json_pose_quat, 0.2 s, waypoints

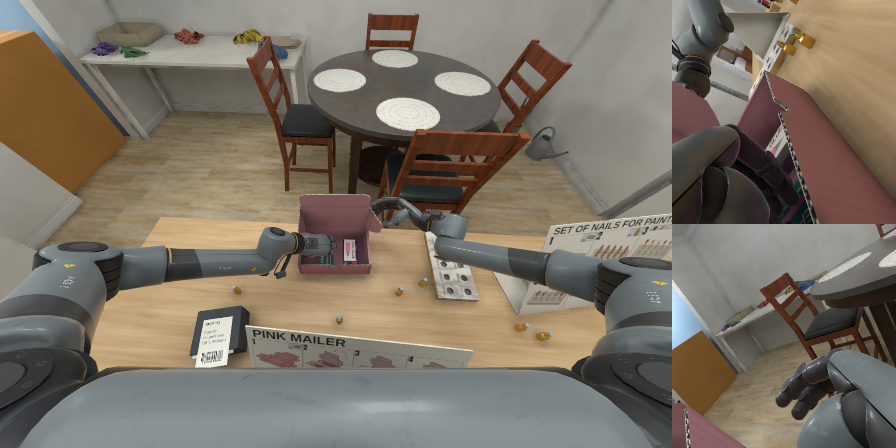R 572 -139 140, -8 92 -37, 100 9 0, 58, tips 17 11 124, 27 86 125, 6 86 125, -16 86 121. L 498 44 32, 41 -12 -91, -2 99 -13, 13, tips 17 -32 124, 25 -60 124, 6 -62 124, -14 -62 121. Base. Head 0 54. Camera 119 0 723, 58 0 -81, 0 -100 0
{"right": {"position": [0.572, -0.139, 0.140], "rotation": [0.413, -0.559, -0.611, -0.379], "gripper": 0.058, "thumb": [0.017, 0.011, 0.124], "index": [0.027, 0.086, 0.125], "middle": [0.006, 0.086, 0.125], "ring": [-0.016, 0.086, 0.121]}, "left": {"position": [0.498, 0.044, 0.032], "rotation": [0.208, -0.022, 0.976, -0.064], "gripper": 0.013, "thumb": [0.017, -0.032, 0.124], "index": [0.025, -0.060, 0.124], "middle": [0.006, -0.062, 0.124], "ring": [-0.014, -0.062, 0.121]}, "base": [0.000, 0.000, 0.000], "head": [0.000, 0.950]}

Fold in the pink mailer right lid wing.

{"right": {"position": [0.566, -0.122, 0.139], "rotation": [0.416, -0.558, -0.610, -0.378], "gripper": 0.065, "thumb": [0.017, 0.004, 0.124], "ring": [-0.016, 0.085, 0.121]}, "left": {"position": [0.500, 0.046, 0.020], "rotation": [0.206, -0.023, 0.977, -0.055], "gripper": 0.020, "index": [0.026, -0.075, 0.127], "middle": [0.006, -0.062, 0.125], "ring": [-0.014, -0.063, 0.121]}, "head": [-0.001, 0.949]}
